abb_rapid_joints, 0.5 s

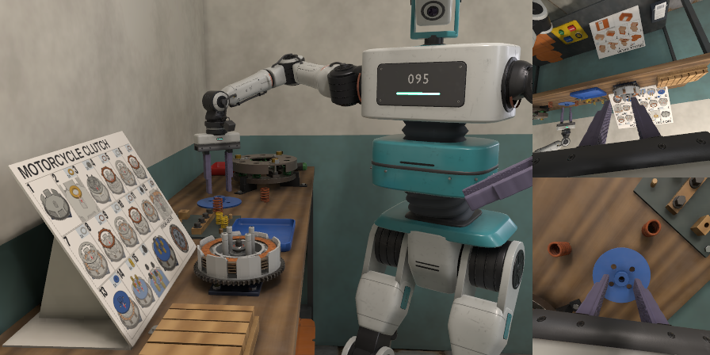R joints 72 120 -89 111 -86 73 -74, 196 -590 867, 0 0 -100, 89 -45 0, 50. L joints 4 47 16 121 101 -82 -41, 415 216 997, 33 -80 -50, 92 38 0, 40. Torso joints 342. Base. Camera 1229 463 1196, -75 -63 -20, -64 77 -2
T_ROB_R: MoveAbsJ [71.6,120.5,-88.7,110.5,-86.3,73.0,-73.7], vmax, fine, tool0;
T_ROB_R: g_MoveTo 50.1;
T_ROB_L: MoveAbsJ [4.1,46.7,16.2,120.9,100.6,-82.2,-40.7], vmax, fine, tool0;
T_ROB_L: g_MoveTo 40.3;
Set_torso [342.4];
Set_base [0.0,0.0,0.0];

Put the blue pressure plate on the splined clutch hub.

T_ROB_R: MoveAbsJ [70.5,118.7,-93.0,109.6,-87.7,68.0,-73.2], vmax, fine, tool0;
